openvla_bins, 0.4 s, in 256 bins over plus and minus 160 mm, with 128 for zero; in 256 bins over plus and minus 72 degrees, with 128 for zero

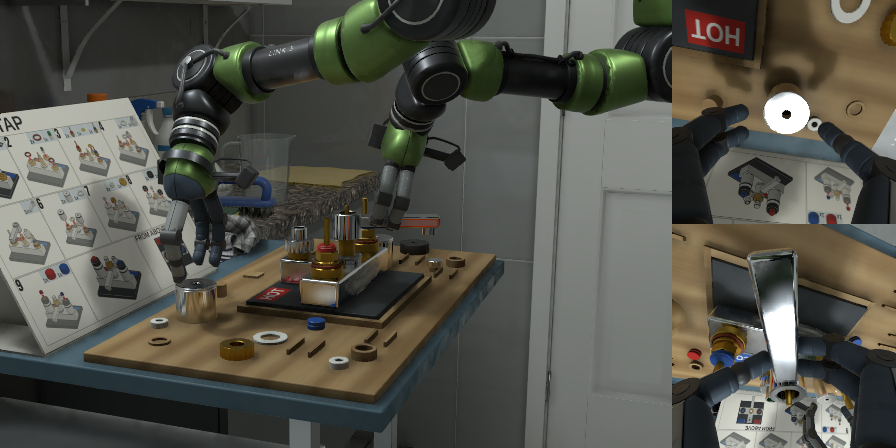R 59 3 1281, -26 95 16, 4 18 -98, 18, tips 0 -18 128, 12 18 130, -12 18 130. L -180 51 1194, 0 98 21, -26 20 -94, 67, tips 0 42 141, 12 -41 143, -12 -42 142. Base. Camera 379, 0 -98 -21

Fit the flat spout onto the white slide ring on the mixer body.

127 143 123 128 151 133 7 128 128 128 128 128 128 128 128 128 128 128 128 128 128 128 134 128 128 128 128 128 128 128 128 128 128 128 128
